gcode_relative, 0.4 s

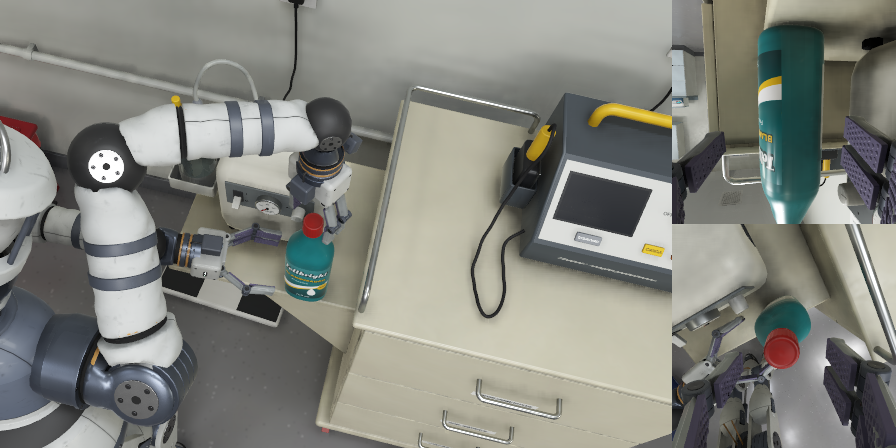R 333 -368 293, 0 0 -100, -47 -88 0, 71. L 320 -301 103, 17 -97 -17, 99 17 0, 98. Camera -163 -435 1132, 50 3 -86, 21 -97 9

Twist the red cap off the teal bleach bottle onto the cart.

T1 G91 G1 X0.6 Y-0.1 Z-1.5 A-0.2 B0.1 C-1.0 S71.4
T2 G91 G1 X0.0 Y0.0 Z0.0 A0.0 B0.0 C0.0 S95.0
